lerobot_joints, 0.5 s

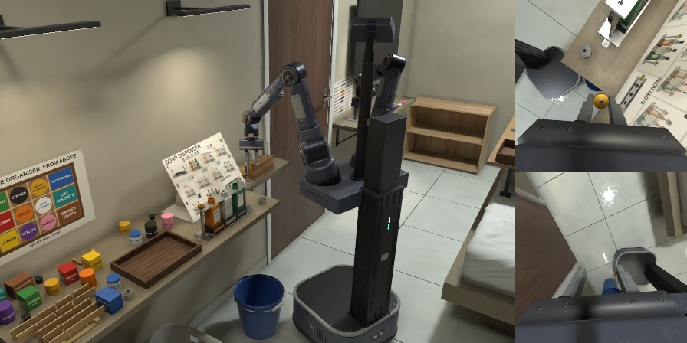R joints 34 15 8 95 -22 63 70, 402 -440 196, 0 0 -100, -100 -4 0, 55. L joints -33 18 -61 117 -17 51 127, 316 374 151, -16 13 -98, 63 78 0, 26. Torso joints 580. Base. Camera -1305 1409 982, 76 -50 -41, -56 -83 -2
{"right_j1.pos": 33.8, "right_j2.pos": 15.1, "right_j3.pos": 8.2, "right_j4.pos": 94.5, "right_j5.pos": -22.3, "right_j6.pos": 63.1, "right_j7.pos": 70.4, "right_grip.pos": 50, "left_j1.pos": -32.7, "left_j2.pos": 18.2, "left_j3.pos": -60.8, "left_j4.pos": 117.4, "left_j5.pos": -16.7, "left_j6.pos": 50.8, "left_j7.pos": 126.7, "left_grip.pos": 23, "t1.pos": 580.0, "forward.pos": 0.0, "left.pos": 0.0, "turn_left.pos": 0.0}

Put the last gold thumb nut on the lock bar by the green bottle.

{"right_j1.pos": 33.8, "right_j2.pos": 15.1, "right_j3.pos": 8.2, "right_j4.pos": 94.5, "right_j5.pos": -22.3, "right_j6.pos": 63.1, "right_j7.pos": 70.4, "right_grip.pos": 50, "left_j1.pos": -30.3, "left_j2.pos": 5.8, "left_j3.pos": -81.4, "left_j4.pos": 110.1, "left_j5.pos": -16.3, "left_j6.pos": 63.7, "left_j7.pos": 148.0, "left_grip.pos": 0, "t1.pos": 580.0, "forward.pos": 0.2, "left.pos": 0.0, "turn_left.pos": 0.0}
